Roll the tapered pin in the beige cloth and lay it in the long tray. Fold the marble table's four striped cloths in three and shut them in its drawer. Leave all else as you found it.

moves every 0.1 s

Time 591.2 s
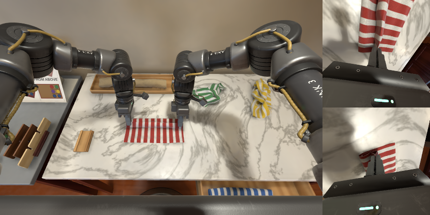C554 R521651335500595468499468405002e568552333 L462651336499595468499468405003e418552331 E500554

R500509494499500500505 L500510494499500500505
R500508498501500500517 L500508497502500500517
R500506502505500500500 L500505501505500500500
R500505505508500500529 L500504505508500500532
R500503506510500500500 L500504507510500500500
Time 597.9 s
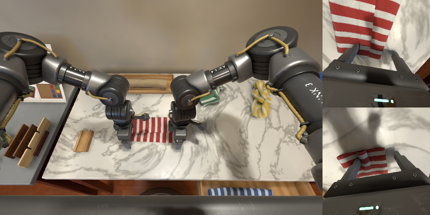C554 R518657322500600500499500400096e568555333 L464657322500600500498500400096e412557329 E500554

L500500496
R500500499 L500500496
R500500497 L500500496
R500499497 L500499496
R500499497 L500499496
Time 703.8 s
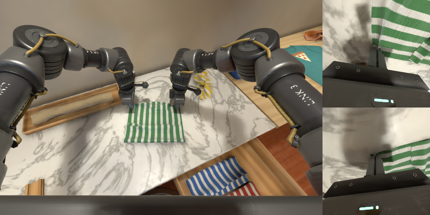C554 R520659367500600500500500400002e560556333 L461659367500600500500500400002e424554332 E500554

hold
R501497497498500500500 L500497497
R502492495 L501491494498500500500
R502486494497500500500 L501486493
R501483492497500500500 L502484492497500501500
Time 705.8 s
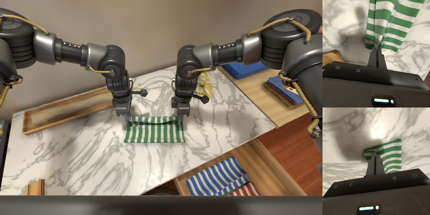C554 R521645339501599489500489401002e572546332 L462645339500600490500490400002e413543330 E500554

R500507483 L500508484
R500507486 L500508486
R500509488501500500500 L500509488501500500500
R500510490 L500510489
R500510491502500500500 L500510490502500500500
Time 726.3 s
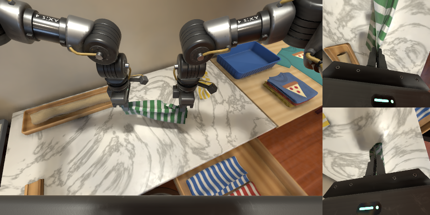C554 R521623338500600499499499400005e576530330 L464623338500600500499500400004e410528327 E500554

L500500500500499500500
hold
hold
hold
hold
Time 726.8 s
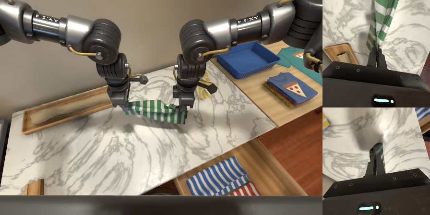C554 R521624338500600500499500400005e576530330 L464623339500600500500500400004e410528327 E500554

hold
hold
hold
B499500496
B495500486
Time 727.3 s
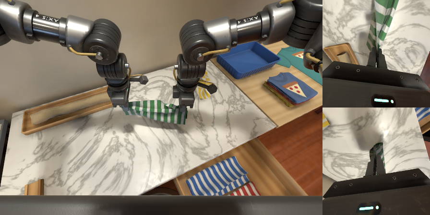C554 R521624338500600499499499400005e576530330 L464623339500600500500500400004e411528327 E500554

B490500472
R502499498 B485501460
R503498497 L503498498 B480501449
R503499498 B477501441
B475501436
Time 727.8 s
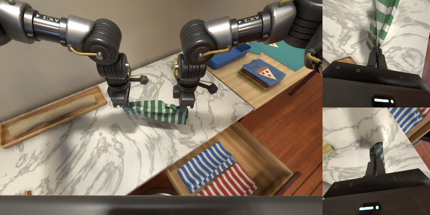C554 R521624338500600499499499400005e576530330 L464623338500600500500500400004e410528327 E500554

L500500500500501500500 B473502429
B471502424
R501499499 B471502424
B472502426
B473502429
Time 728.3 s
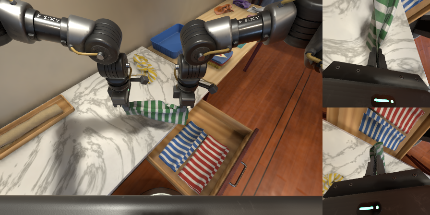C554 R521623338500600499499499400005e576530330 L465623339499600500500500400004e410528327 E500554

B476501437
L498500500 B480501447
B484501454
B488501466
R499501501 B493500479
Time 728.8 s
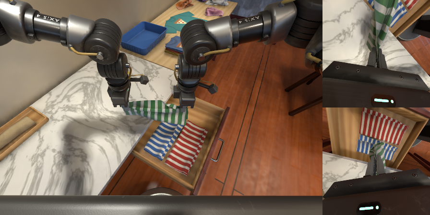C554 R521623338500600500499500400005e576530330 L464623339500600500500500400004e411528327 E500554

L499500500
R497500501 L497501500
hold
hold
hold
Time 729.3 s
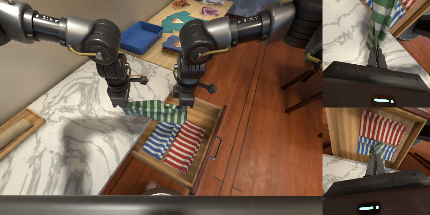C554 R521624338501600499499499400005e577530330 L464624338500600500500500400004e411528326 E500554

hold
hold
hold
R500502504501497500500 L501502497500497500500
R502503507501493500500 L503503493501493500500
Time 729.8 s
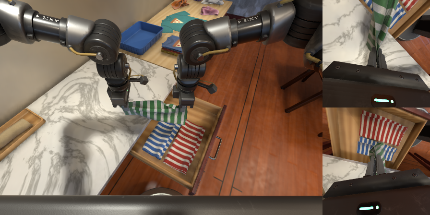C554 R521624338500600500500500400005e576530330 L464624338500600500500500400004e411529327 E500554

R504505511502489500500 L506505489502489500500
R504506515503486501500 L508506487502486500500
R503507517503484501500 L509508485502484500500
R503508518503483501500 L510508485503483500500
R502508518503483501500 L511508485503483501500
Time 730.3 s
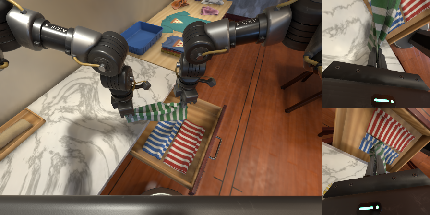C554 R523627346499600504527504404005e577532330 L468627331499600504527505404004e414532329 E500554

R501508517503483501500 L512508485502483501500
R500508517503482501500 L514508485502483501500e523505505
R499508517503482501500 L514508486502483501500e530498503
R497508516503483502500 L515508487502482501500e533494502
R496509515503483502500 L516508487502482501500e534498501
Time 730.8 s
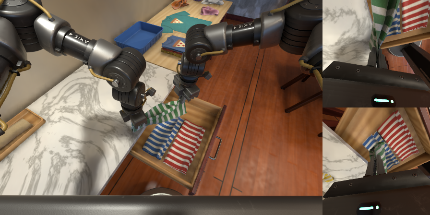C554 R522632355495600507555509417005e577535331 L476632324495600508555509417004e428533331 E500554

R496508514503483502500 L517508487502483502500
R495509514503483502500 L516510489502483502500
R493512513503485502500 L514513491502484502500
R492515511503487503500 L511517494502487501500
R491519509503489504500e497514502 L507522496501490501500
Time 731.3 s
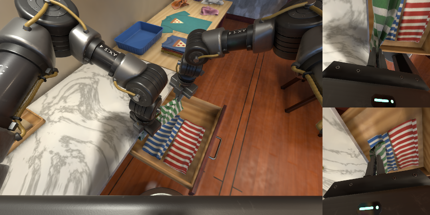C554 R519637362489599510575514435005e575539332 L483637319489599509575514435004e443538331 E500554

R491522509504491505500e500515501 L504525498501491501500
R489525509504492505500 L504527499501492501500
R489524509504492505500 L503527499501492501500e503540500
R489520509503493505500 L501523501501493501500e496540500
R490519508503495504500 L497521501501494501500e495532499
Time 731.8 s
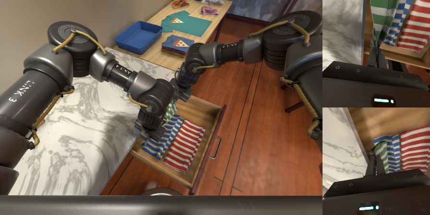C554 R514649367478597513583525450005e574548332 L485651318486599508585516449004e446554331 E500554

R489516507503497504500 L495518503e498515499
R489514506502499503500 L494515503501499501500e503504499
R489512506502500503500 L492513504e499500500
R488512506502500503500 L491512505
R488511506502500503500 L491512505
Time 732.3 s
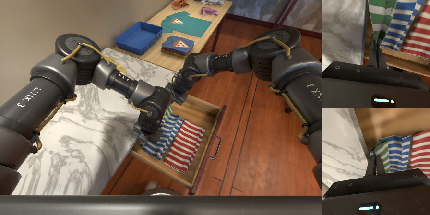C554 R508658371472595516583532454005e570556332 L481660320484598509586518452004e445559331 E500554

R490509505 L492510504500500501500
R494505503501500501500 L495506502
hold
hold
R501499500
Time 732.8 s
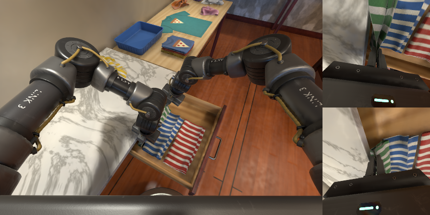C554 R505660372471594517582534454005e568559332 L479663321483598509585519452004e444561331 E500554

hold
hold
hold
R501502500 L501504500
R502505499 L502509499
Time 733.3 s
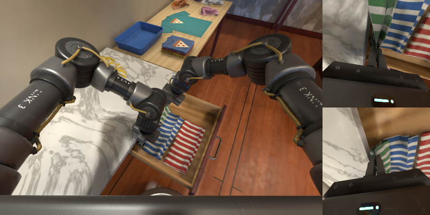C554 R505661372471594517582534454005e569559332 L480663322483598509585519452004e444562331 E500554

R503508498 L503512498501499500500
R505508498 L505511498
R508508496499500500500 L506510496
R510508494499500499500 L507509496
R511509493 L507509496
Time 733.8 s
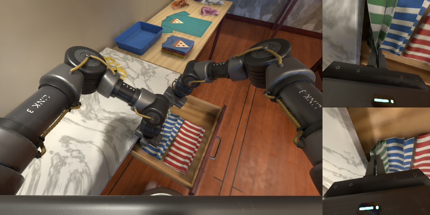C554 R508664371471594516582533454005e571562332 L482669320483598510586519453004e447567330 E500554

R511509493499500499500 L507509496
R511509493499500498500 L507508496500500499500
R511509494499500498500 L507508496
R511509494499500498500e510511497 L507508495499500499500
R511509494499500498500 L507507496499500498500
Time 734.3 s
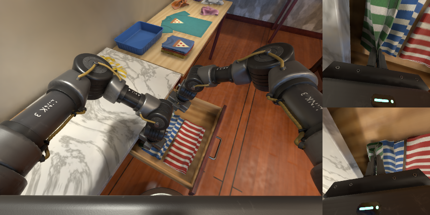C554 R514670367474595515583530453005e575565331 L486674318484598509586518452004e450571328 E500554

R512511493499500497500 L507506496499500498500
R511510494499500497500 L506506496499500498500
R510510493498500498500 L506506496499500498500
R510510493498500498500 L506506496499500497500
R511510493499500497500 L507506496499500497500
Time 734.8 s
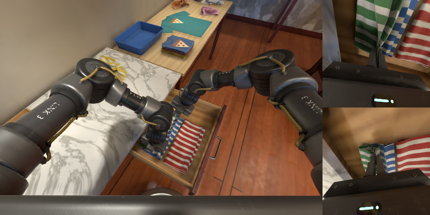C554 R520675364478597512584525452005e577568330 L490677316488599507587514452004e450574328 E500554

R511509494499500497500 L507506497499500498500
R510509495499499498500 L506506497499500498500e498511497
R509508495499499498500 L505505496e495512497
R506505497499500499500 L503503498499500499500e497510497
hold
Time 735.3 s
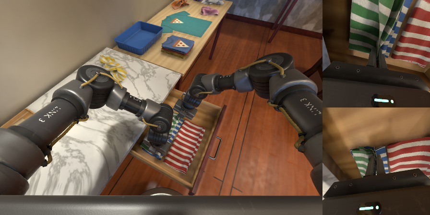C554 R525679361482598510585521452005e578570329 L493680314491599506587510451004e449579326 E500554

L500500500
hold
hold
hold
R499500499
hold
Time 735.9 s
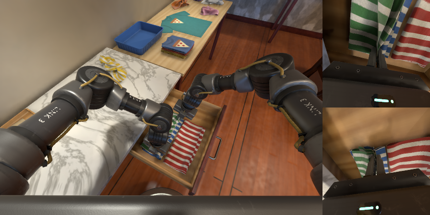C554 R525679361482598510585521452005e578571329 L493680314491599505587510451004e449579326 E500554

hold
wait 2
R503500499500500499510 L503500498500500500510
R505500497499500498526 L506500496500500499526
R506499496499500498500 L508500495
R506499496499500498528 L507500495499500499539
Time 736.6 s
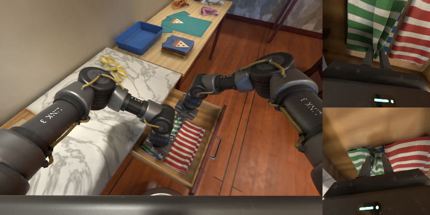C554 R526679360483598509586519452031e578570329 L495680313492600505587509451020e450580326 E500554

R507500497499500497500 L507500495
R506500497499500497515 L507500495499500499526
R506500497499500498500 L507500496
R506500496499500498500 L506500496
L504500497500500499500
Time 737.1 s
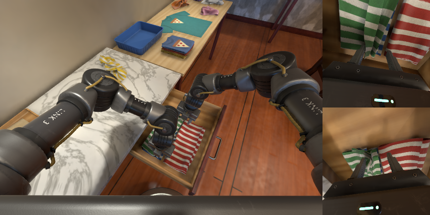C554 R530680358488599507586514451060e578569330 L498680311493600504587508451060e453581325 E500554

hold
hold
hold
hold
hold
